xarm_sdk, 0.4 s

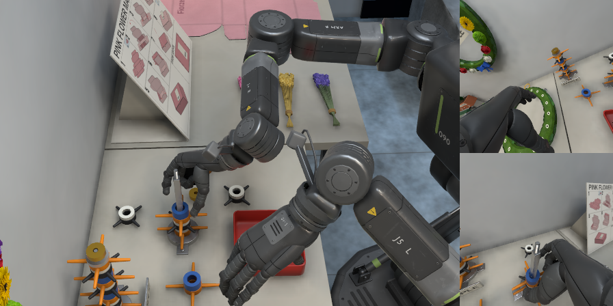R 646 -138 111, 46 21 -87, 42 -91 0, 43, tips 15 6 124, 15 86 125, 7 43 70, -10 41 61, -21 40 55. L 599 147 238, 0 0 -100, -100 0 0, 96, tips 15 12 123, 21 -106 124, 4 -106 125, -13 -107 122, -28 -104 102. Camera 811 560 973, -25 -65 -72, -93 37 -1
right.set_servo_cartesian([646.1, -138.3, 110.6, 179.7, -30.1, 25.1])
right.set_gripper_position(381)
right.move_thumb(15.0, 6.1, 124.3)
right.move_index(14.5, 85.6, 125.4)
right.move_middle(6.6, 42.5, 70.0)
right.move_ring(-9.6, 40.7, 61.3)
right.move_little(-21.4, 39.9, 55.2)
left.set_servo_cartesian([599.4, 146.9, 238.5, 179.8, 0.0, -89.9])
left.set_gripper_position(850)
left.move_thumb(15.1, 12.0, 123.1)
left.move_index(21.1, -105.6, 124.2)
left.move_middle(4.0, -106.2, 125.3)
left.move_ring(-12.5, -106.9, 121.5)
left.move_little(-28.1, -104.4, 102.2)

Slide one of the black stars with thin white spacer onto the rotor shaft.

right.set_servo_cartesian([595.4, -158.1, 151.8, 179.7, -30.0, 38.4])
right.set_gripper_position(410)
right.move_thumb(15.0, 5.2, 124.3)
right.move_index(14.5, 88.9, 124.8)
right.move_middle(6.6, 43.7, 74.0)
right.move_ring(-9.6, 40.4, 64.8)
right.move_little(-21.3, 39.6, 58.5)
left.set_servo_cartesian([599.4, 146.7, 238.7, 179.8, 0.0, -89.9])
